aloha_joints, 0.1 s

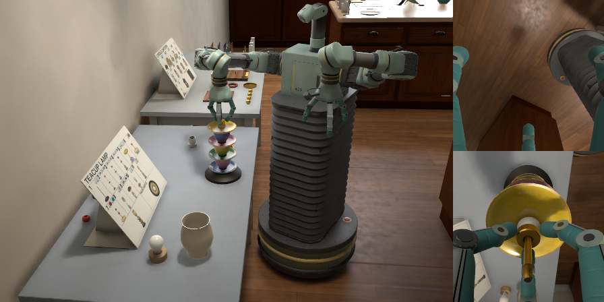R joints 103 30 -86 84 -125 127 104, 545 -170 1001, 0 0 -100, 7 100 0, 33, tips 0 -24 145, 21 12 145, -21 12 146. L joints 122 42 -102 89 -110 124 -86, 503 259 1071, 0 0 -100, 0 -100 0, 142, tips 0 82 147, 71 -41 147, -71 -41 147. Torso joints 277. Base. Camera 1850 778 1704, -72 -51 -47, -57 82 -3
[2.123, 0.730, -1.776, 1.556, -1.925, 2.169, -1.509, 1.00, 0.000, 0.082, 0.147, 0.071, -0.041, 0.147, -0.071, -0.041, 0.147, 1.799, 0.532, -1.501, 1.472, -2.180, 2.215, 1.820, 0.23, 0.000, -0.024, 0.145, 0.021, 0.012, 0.145, -0.021, 0.012, 0.146, 0.277, 0.000, 0.000, 0.000]

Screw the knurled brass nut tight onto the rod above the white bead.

[2.123, 0.730, -1.776, 1.557, -1.925, 2.169, -1.509, 1.00, 0.000, 0.082, 0.147, 0.071, -0.041, 0.147, -0.071, -0.041, 0.147, 1.838, 0.533, -1.568, 1.472, -2.102, 2.146, 1.217, 0.26, 0.000, -0.027, 0.146, 0.023, 0.014, 0.146, -0.023, 0.014, 0.146, 0.277, 0.000, 0.000, 0.000]
